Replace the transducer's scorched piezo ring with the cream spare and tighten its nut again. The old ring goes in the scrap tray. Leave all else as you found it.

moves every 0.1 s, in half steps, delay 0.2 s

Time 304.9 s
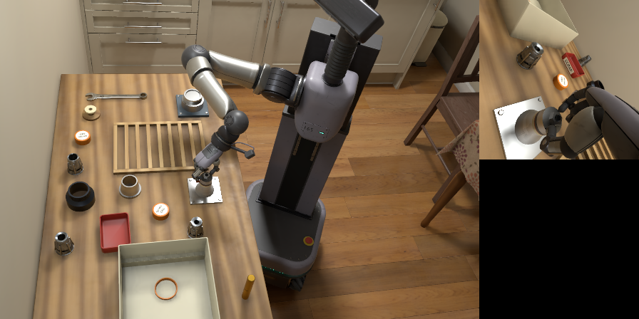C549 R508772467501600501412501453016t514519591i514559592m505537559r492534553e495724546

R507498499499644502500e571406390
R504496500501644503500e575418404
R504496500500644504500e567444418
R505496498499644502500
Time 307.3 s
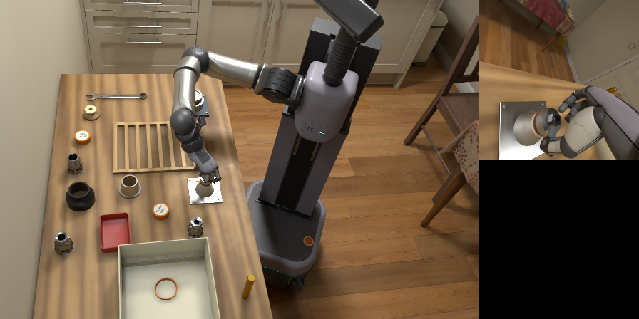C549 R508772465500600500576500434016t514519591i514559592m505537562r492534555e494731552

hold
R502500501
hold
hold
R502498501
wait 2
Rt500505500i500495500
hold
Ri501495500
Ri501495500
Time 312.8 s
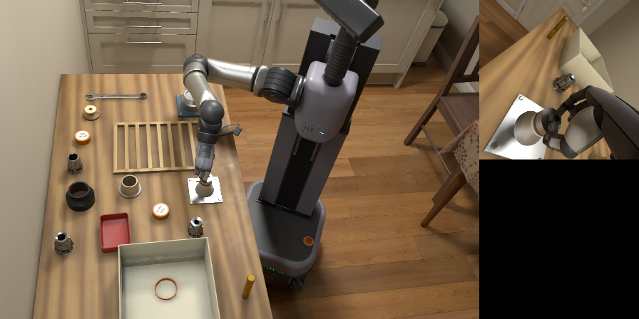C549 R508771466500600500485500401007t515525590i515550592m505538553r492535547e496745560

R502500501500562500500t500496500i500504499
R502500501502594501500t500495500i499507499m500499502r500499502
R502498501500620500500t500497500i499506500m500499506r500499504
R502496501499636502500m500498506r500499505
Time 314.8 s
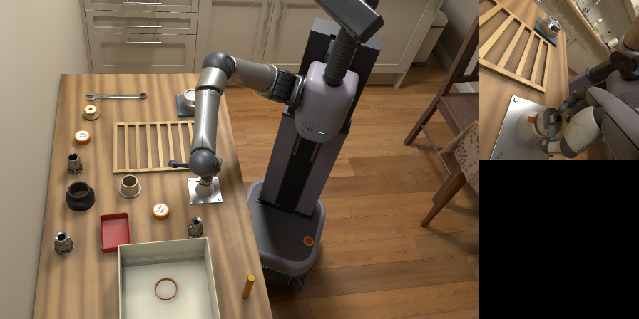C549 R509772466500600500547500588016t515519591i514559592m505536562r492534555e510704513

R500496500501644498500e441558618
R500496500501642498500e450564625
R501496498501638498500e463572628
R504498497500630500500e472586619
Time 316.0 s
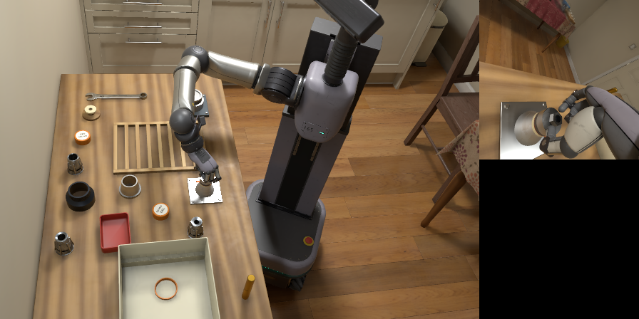C549 R508772466500600500576500435016t515519591i514559592m505536562r492534555e494730552

Rt500505500i501496500
Ri501495500
Ri500495500
Rt500502499i500495500
Rt500502499i500495500
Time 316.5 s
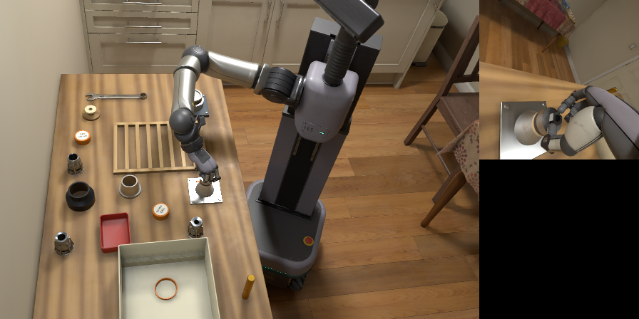C549 R508772465500600500576500435011t515523591i515556592m505536562r492534555e494730552

R503498499t500502500i501495500
Rt500503500i500499500
Rt500500499i500498498
Rt500503498i501496497m500500498r500500498
Rt500505497i501493496m500500497
R502498501500498500500r500500498
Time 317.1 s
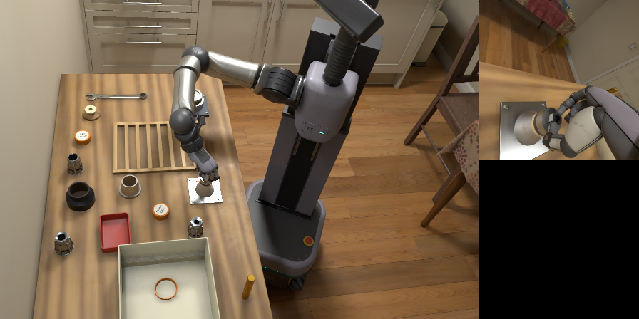C549 R508771465500600500576500435007t514525590i515551591m505536562r492534555e494730552

R503498499499484502500t501506498i501493498m500500497r500500498
R503498499499466502500r500500498
R504498502501432503500m500500497r500500498
R504498502502402501500r500500498
R504498502502378501500
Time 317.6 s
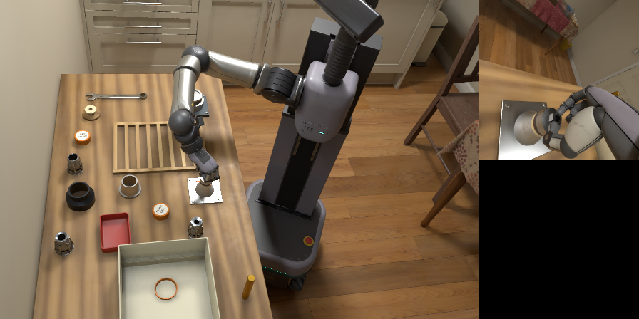C549 R508771465500600500581500441006t515525590i515550592m505536558r492534552e494728550

R504498502501364498500i501493496m500500498r500500498
R504498502499358497500
R504498502501356498500
R503498504501356498500m500501498r500501498
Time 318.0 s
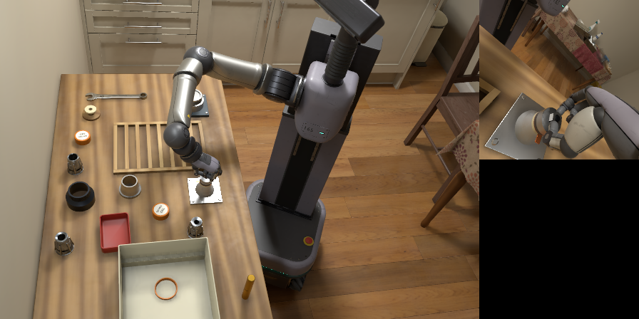C549 R508771466498600501600502502006t515525590i515551592m505536556r492534550e496718534

R503498504501356498500
R503498504501356498500e538466443
R501498503500356500500e545446459
R501498503502356501500r500501500
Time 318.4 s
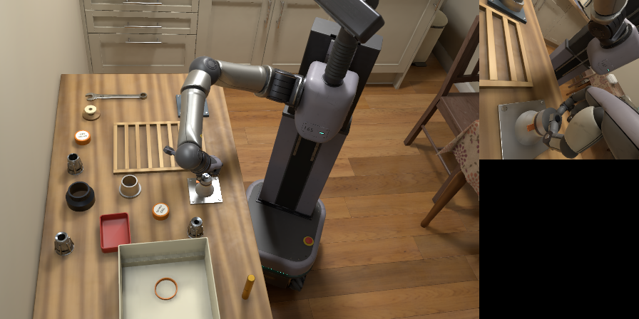C549 R509771466499600500565501576006t515525590i515551592m505537553r492535547e502714518

R499498502502358501500
R499498502503358499500
R497496501501356498500
R497496501500356500500
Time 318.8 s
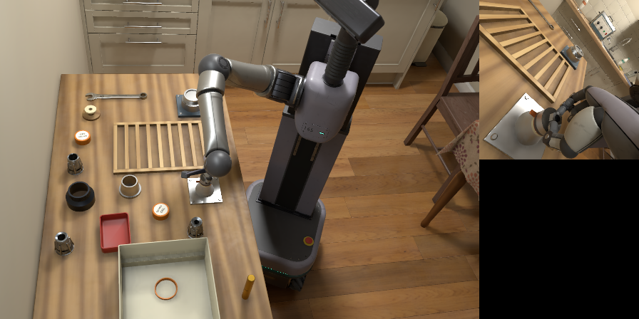C549 R509771466499600500496500600006t515525590i515551592m505537553r492536547e508707513

R498496499500356500500
R498498499500358500500
R499498497502358501500
R499498497502356501500
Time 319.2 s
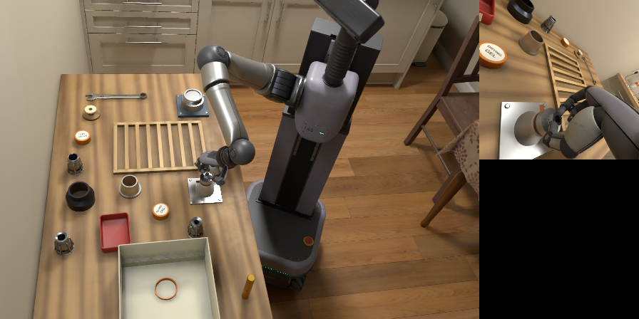C549 R508771467500600500416500554006t515525591i515550592m505537553r492536547e505705522

R500498496500356500500e450600625
R503498495500356500500e452650626
R503496495499358502500
R502496496499362502500
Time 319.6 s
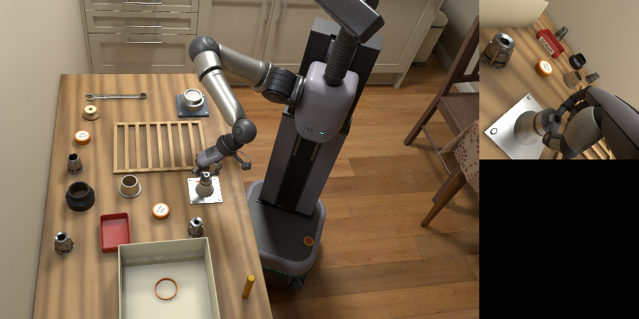C549 R508771467501600501404501473006t515525591i515550592m505537553r492536547e498713540

R502496496498370504500
R502496496498396504500e507580545
R502496496496426503500
R501498498499458502500
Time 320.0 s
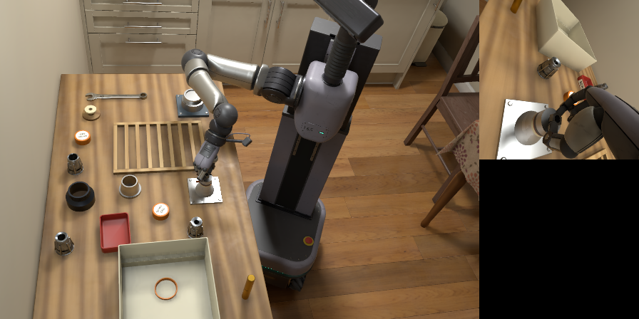C549 R508771466501600501453501412006t515525591i515550592m505537553r492536547e495739557

hold
R503498499
hold
hold
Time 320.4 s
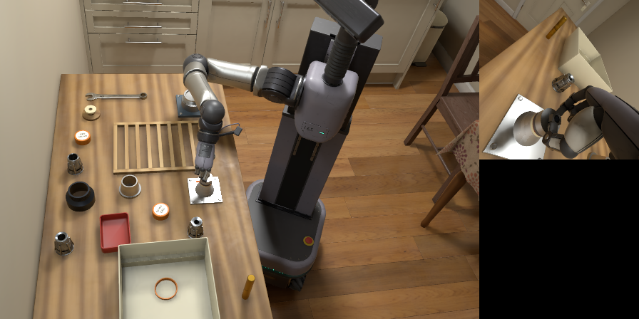C549 R508771466500600500485500401006t515525591i515550592m505537553r492536547e496744560

R503498499500504500500t500503499i501497499
R503498499500508500500t500499500i500499500
R503498499500518500500t500498500i500501500
R503498499502530501500t500497500i500503499
R502500501502562501500t500496500i500504499
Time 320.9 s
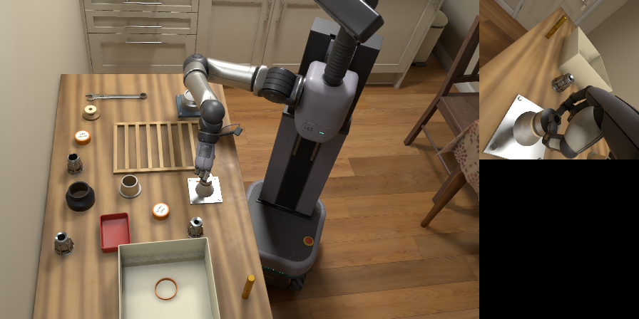C549 R508771466500600500484500401007t515524591i515550592m505537553r492536547e496744560

R502500501500594500500t499494501i499508500m500499502r500499502
R502500501500622500500t499498500i499506500m500500505r500499504
R502498501499636502500t499500499m500499506r500498505e499380409
R502498501499642502500m500500505r500499505
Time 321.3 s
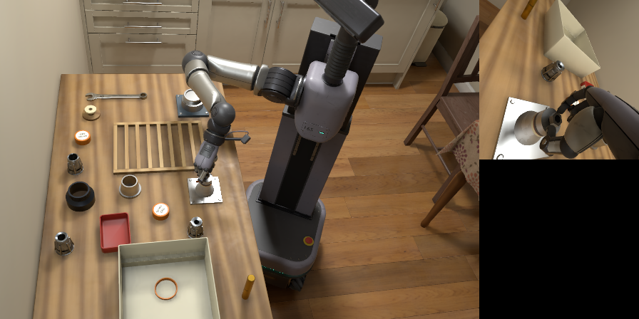C549 R508771466500600501446501416016t515518591i514557592m505537554r492535548e495739557

R502496501496644503500m500500504r500499504
R504498500498644504500m500500503
R506498501499644502500e555404382
R507498499501644503500r500500501e575396391
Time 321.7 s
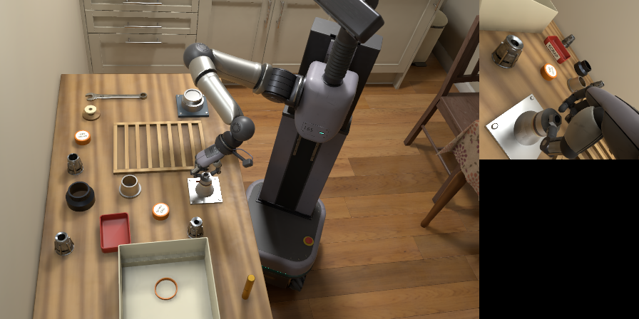C549 R508771467501600501402501483016t514519590i514559591m505537561r492534554e496719540

R506496501500644504500e576414405
R504494500498644504500e567444418
R505496498498644504500
R505496498499644502500
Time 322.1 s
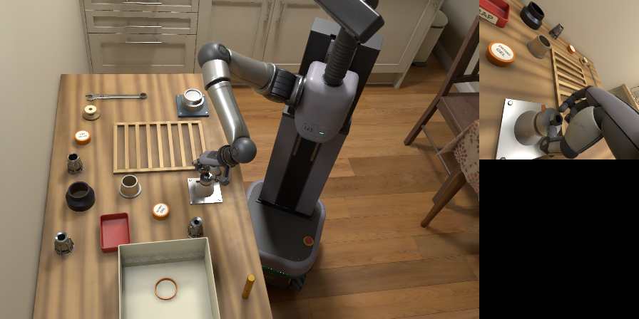C549 R508771467500600501422500563016t514519590i514559591m505536562r492533555e507703521

R505498498500644500500
R505498498500642500500
R505498498500642500500
R504498497500642500500
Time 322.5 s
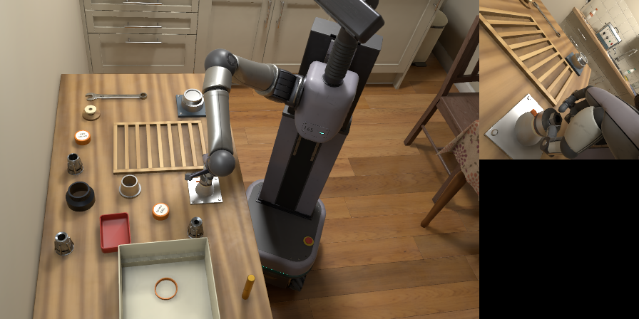C549 R509771466500600500496500600016t514519590i514559591m505536562r492533555e512702512

R504498497500642500500e466520545
R501498498500644500500e449536573
R501498498500644500500e439552601
R500496500500644500500e442556616
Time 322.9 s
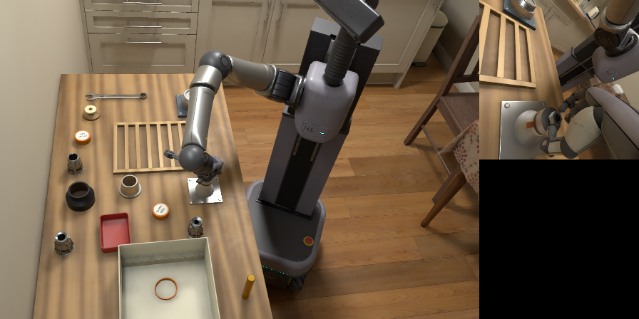C549 R509771466499600500572501570016t514519590i514559591m505536562r492533555e508705515

R500496500500642500500e453558625
R501496498500638500500e464568629
R504498497499630497500e471590621
R504498497499604497500
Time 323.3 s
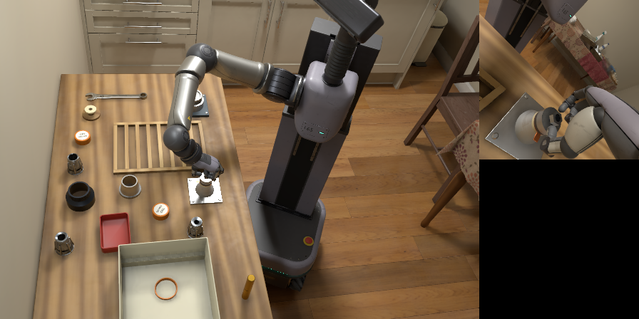C549 R508771466498600500600502492016t514519590i514559591m505536562r492533555e498713533

R504496497497574496500e490572565
R504496497498542499500
hold
hold
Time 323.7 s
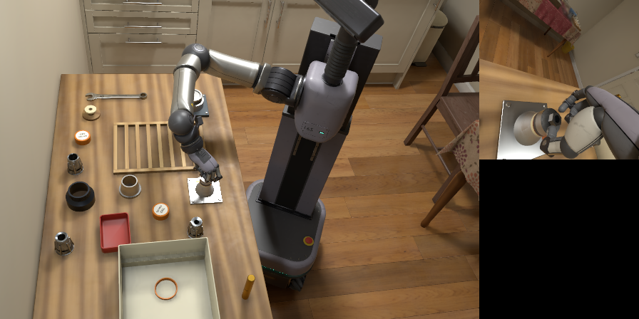C549 R508771465500600500581501442016t514519590i514559591m505536562r492533555e495727550

hold
R500500500
hold
Rt501505500i501495500
hold
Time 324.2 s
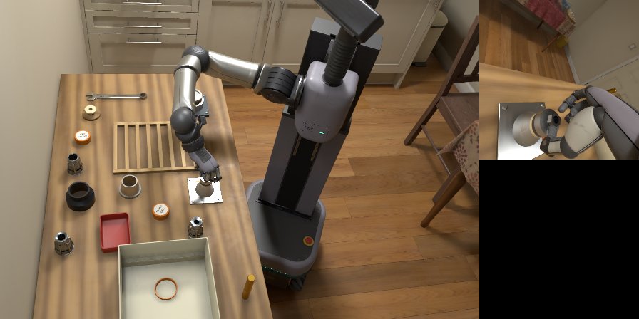C549 R508771465500600500576500435016t514519590i514559591m505536562r492533555e494729552

Rt500504500i500495500
Rt500502500i500495500
Rt499497500i500495500
Ri501495500
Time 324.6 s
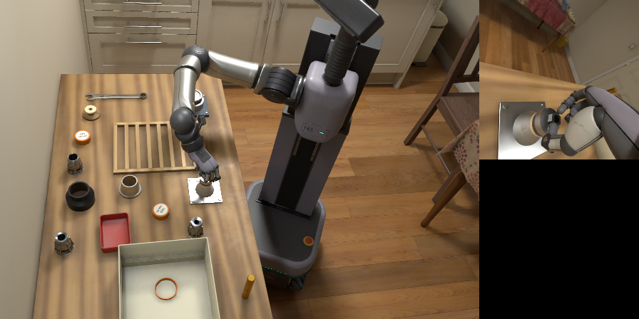C549 R508771465500600500576500435009t515523590i515554592m505536562r492533555e494729552

Rt500499500i500499500
Rt500503499i500498498r500500499
Rt501506498i501496497m500500498r500500498
Rt501507498i501495497m500500497r500500497
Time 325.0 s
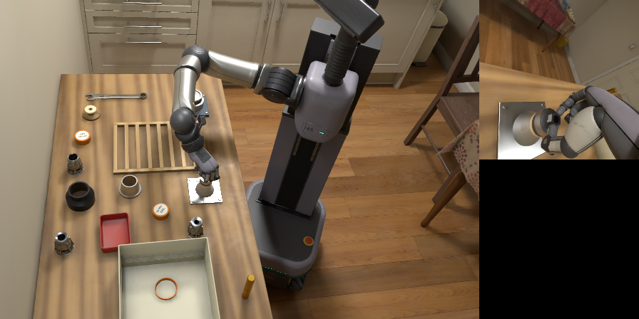C549 R508771465500600500576500435009t514522591i515550592m505536562r492533555e494729552

R502498501500492500500
R504498502500476500500t500506498i501493497m500500497r500500498
R504500502502448501500r500500498
R504500500502414501500m500500497r500500498
R504500500500386500500i501493497r500500498
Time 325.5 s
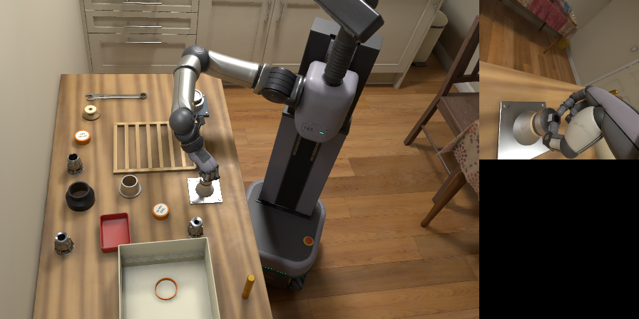C549 R508771465500600500578500437006t515525590i515550591m505536559r492534552e494728551

R504500500501368498500
R504500502501358498500m500500498r500501498
R504500502501354498500
R503500504501354498500
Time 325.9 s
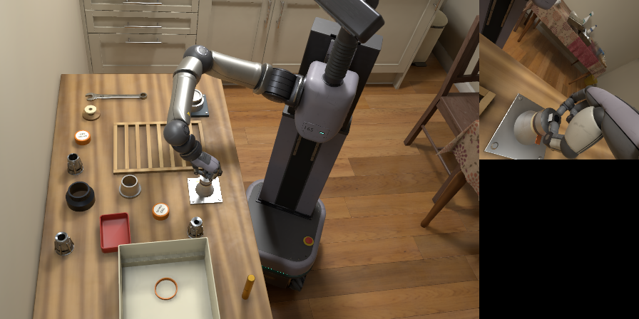C549 R508771465499600501600501493006t514525590i515551592m506536556r492534550e496719536

R503500504501354498500m500501498r500501499
R503500504501354498500
R501500503501354498500e539458453
R501500503500354500500r499501499e539448474
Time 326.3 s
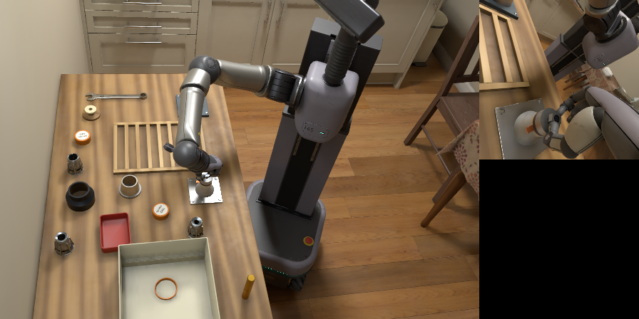C549 R509771466499600500571500571006t514525590i515551592m506537554r492535548e501714519

R498500504502354501500
R496500503502354501500
R497500501500354500500
R496500500500354500500
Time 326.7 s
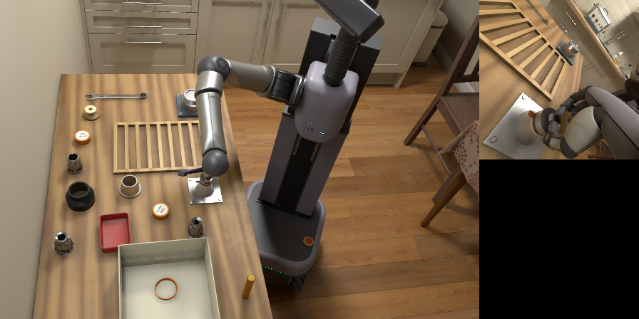C549 R509771466500600500493500600006t515525590i515551592m506538553r491536547e507708513

R496500500500354500500
R496500498500354500500
R496500498500354500500
R497500496498354499500
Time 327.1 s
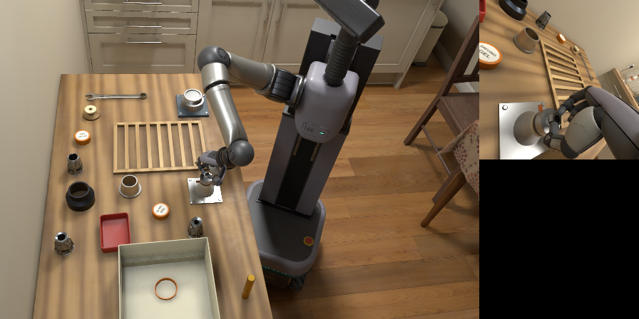C549 R508771467500600501420500559006t514525590i515551592m506538553r491536547e506705520

R500500496498354499500e450590630
R503500495498352499500e451644633
R503500495500352500500
R502500496499356502500
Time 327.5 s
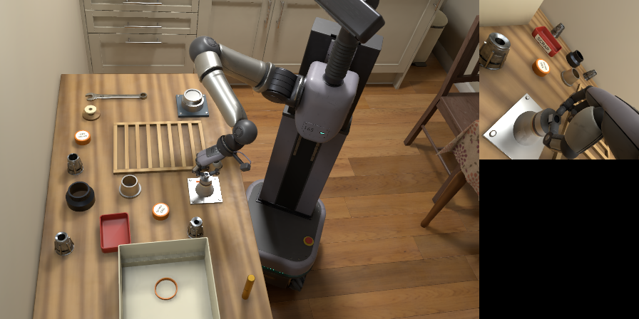C549 R508771467501600501402501478006t514525591i515550592m506538553r491536547e499712539

R502500496497362501500
R502500496497380501500e508592548
R502500496496408500500
R502500496497442501500
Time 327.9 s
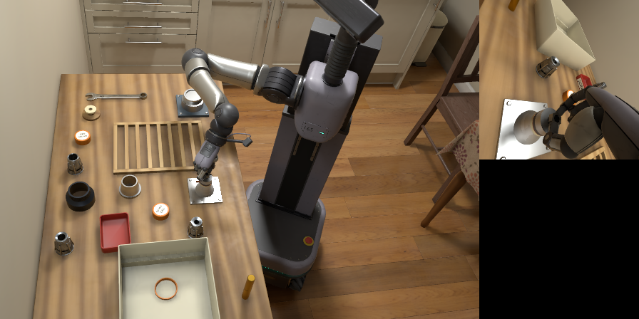C549 R508771466500600502452502412006t514525590i515550592m506538553r491536547e495738557

R501500498498470499500
R501500498
hold
hold
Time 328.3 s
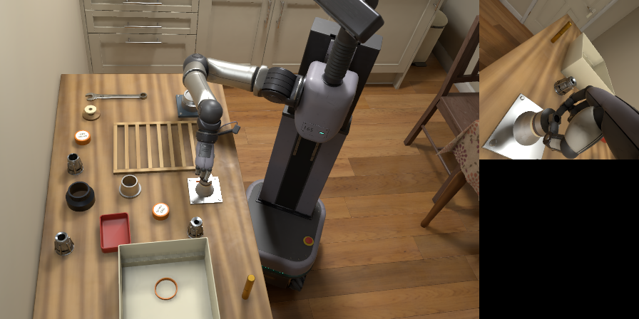C549 R508771466499600500493500400006t514525590i515550592m506538553r491536547e496744560

hold
hold
R503492499
R503480499
R507462495500504500500
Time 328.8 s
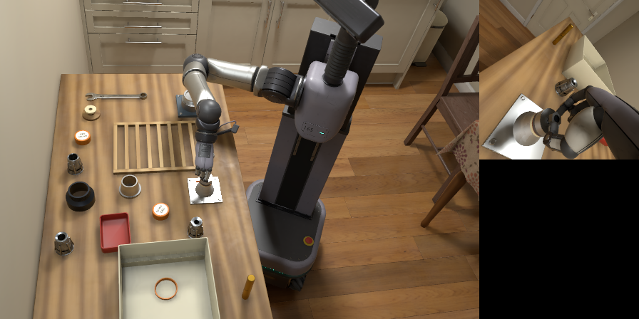C549 R508771466500600500494500400006t514525590i515550592m506538553r491536547e496744560

R519450485500510500500
R543450467500526500500
R568462446500540500500
R585490432500550500500e504376409
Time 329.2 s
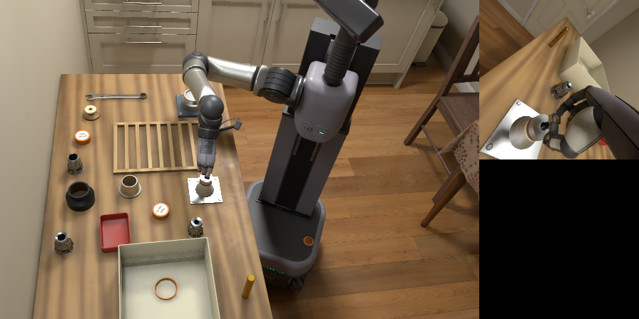C549 R509765464500600500491500400006t514525590i515550592m506538553r491536547e495741559

R588522430500552500500
R572564443500542500500
R550594463498528499500e516454420
R525610484e507492445
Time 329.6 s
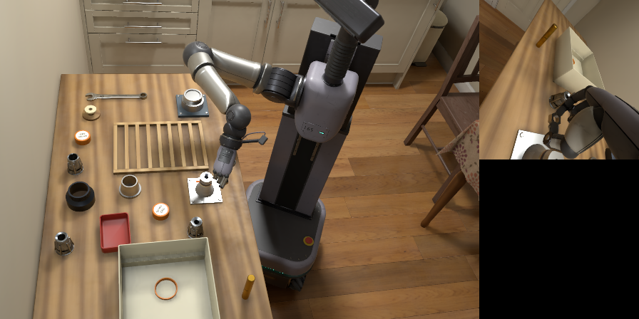C549 R522764454500600501464501407006t514525590i515550592m506538553r491536547e495721545

R509608496e499512463
R504590500e496520473
R504568502e497518480
R503544499e498514487
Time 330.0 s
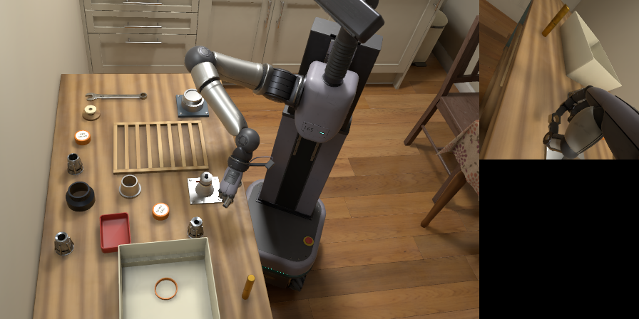C549 R526782450500600501455500410006t514525590i515550592m506538553r491536547e497717533

R502528501
hold
hold
R502502501
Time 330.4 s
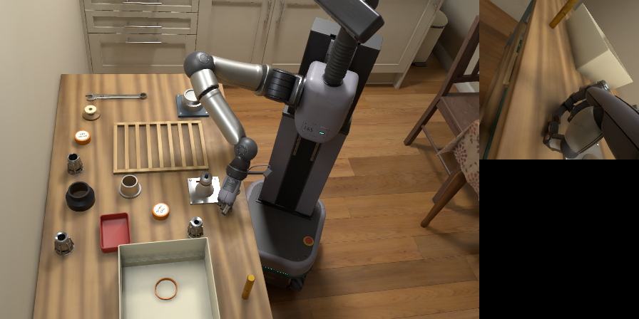C549 R527790450500600500456500410006t514525590i515550592m506538553r491536547e497719530

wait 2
R503500499t500502499i501496498
R503496499t500500501i500499500
R503490499t500498500i500501500
R502480501t500497500i500503500
R500458500t500496501i500504500
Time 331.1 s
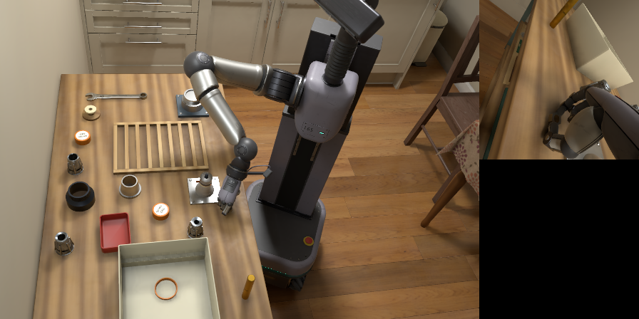C549 R527790450500600500456500410007t514524591i515551592m506538553r491536547e497719530

R499436502t499494500i499509500m500499502r500499502
R494412506t500497500i499507500m500500505r501498505
R489398512m500500506r501498506
R485398515m500500505
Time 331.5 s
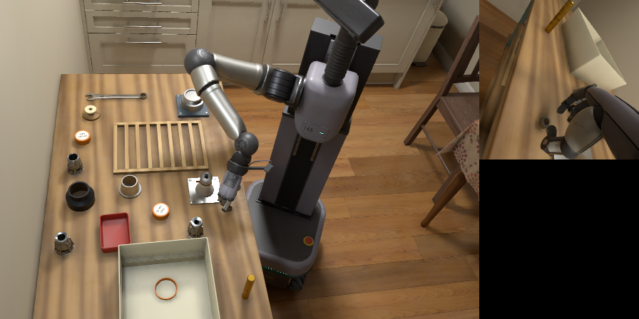C549 R526782450500600500456500410016t514519591i514558592m506537554r491535548e497718532

R485410515m500500504r500500504
R490432510m500500503
R493454505
R496476503m500500502
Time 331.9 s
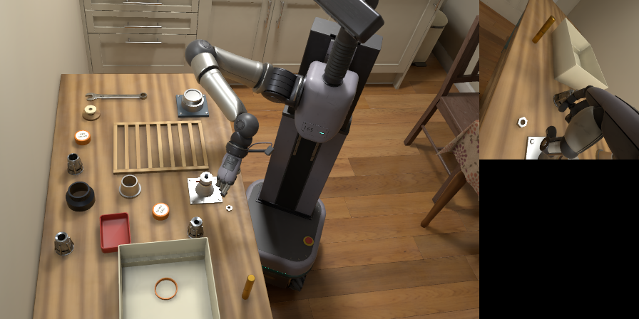C549 R524766453500600500456500410017t514519591i514560592m506537560r492534554e497715540

hold
R502496501
hold
hold
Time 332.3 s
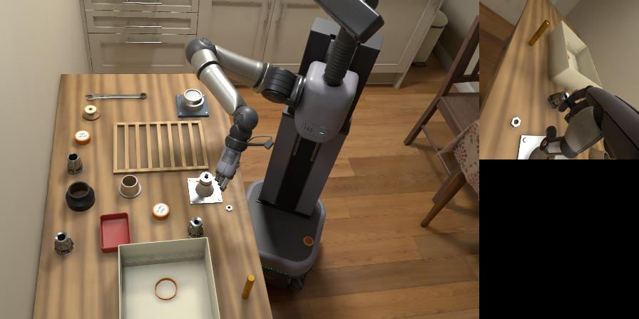C549 R523762453500600500456500410017t514519591i514560592m506537563r492534555e497715542

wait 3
Rt500498503i500503504m499500503
Rt500491510i501512511m499504519
Rt501480513i501522512m499524537
Rt501476508i503523506m499545536
Rt499482503i505513502m499542522
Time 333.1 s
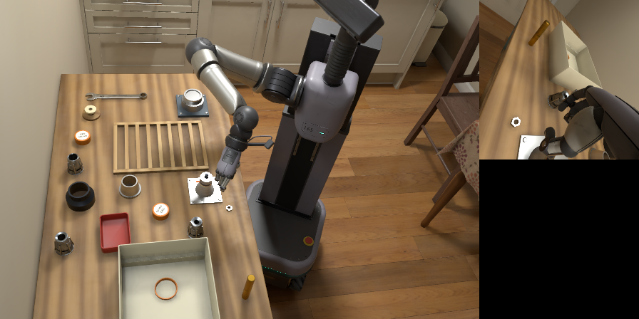C549 R523762453500600500456500410023t514516595i514565598m505537569r492534555e497715542

Rm502530505
Rt498496499i503502500m502514500
Rt499498499
Rt499504501i501497501m501498500
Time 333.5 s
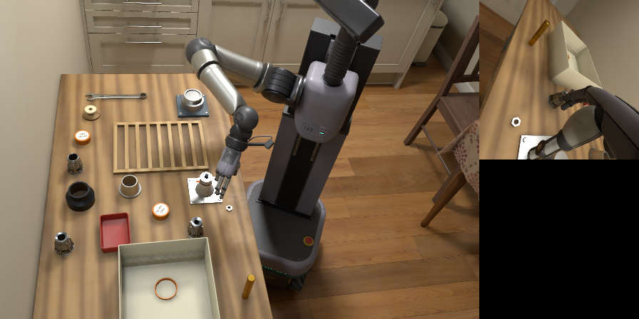C549 R523762453500600500456500410081t514492604i519588605m504583606r492534555e497715542

R499492502t500514501i500489501m500489499
R495484504t500515501i500487501
R482478517499496502500t500511500i500490500m500489500
R461480534499492502500t500503499i500491499m500490500
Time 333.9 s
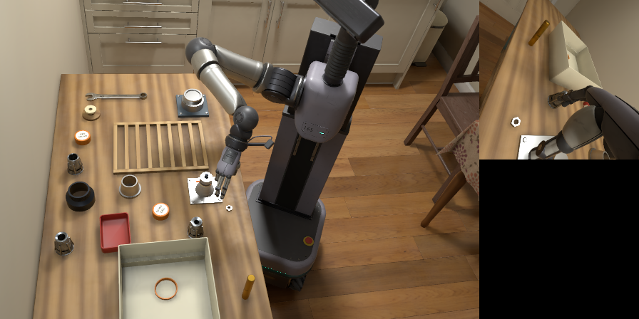C549 R523762453500600500456500410075t513496605i520583606m505584606r492534555e497715542

R441492550500490500500t500504500i500497500m500495501e480596566
R428508561500488500500i500496500m500496500
R437530553502490501500t500506500i500499500m500499500
R458546536t500501500m500498500
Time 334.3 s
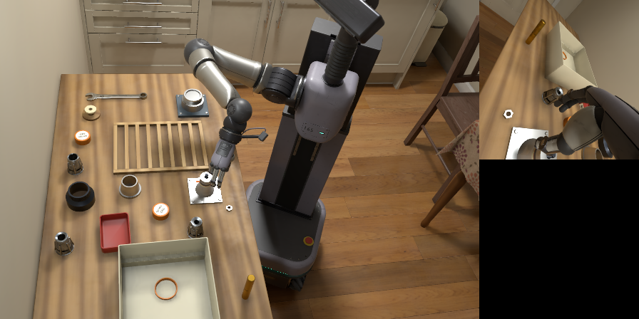C549 R517758458500600500459500409052t513506604i520571605m505572605r492534555e495722549

R482552517502496501500t500502500i500499500m500498500
R494550506t500499500m500499500
R499544502
R502536501
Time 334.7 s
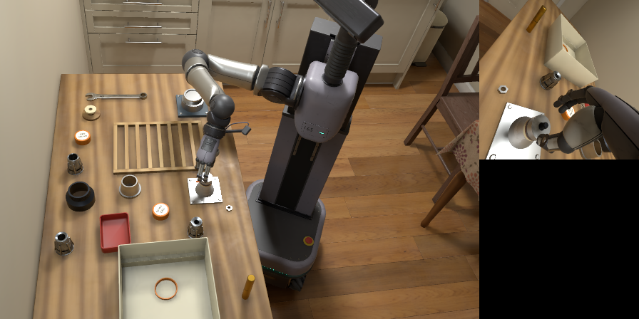C549 R508765465500600500463500407047t513510605i520570605m505569605r492534555e495738557

R503522499
hold
hold
hold
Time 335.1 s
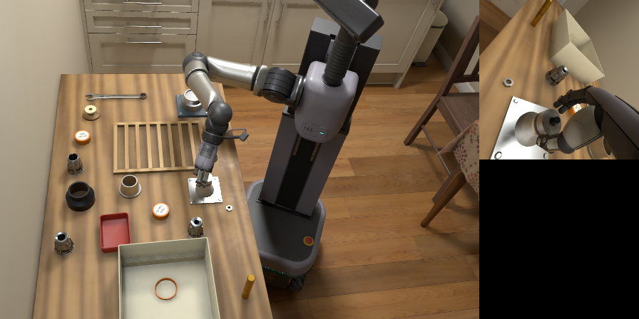C549 R508772466500600500464500407047t513510604i520569606m505569605r492534555e495741559

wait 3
R501498498
hold
hold
Rt500502500i500498500m500497500
Rt500505500i500495500m500495500
Rm500495500
Rt500504500i500495500m500495500
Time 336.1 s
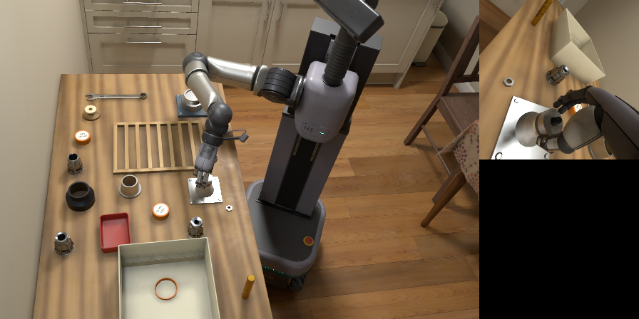C549 R508772466500600500464500407045t513510604i520568606m505568606r492534555e495741559

Rt500501500i500495500m500495500
Rt500499500i500494500m500495500
Ri500494500m500494500
Ri500494500m500494500
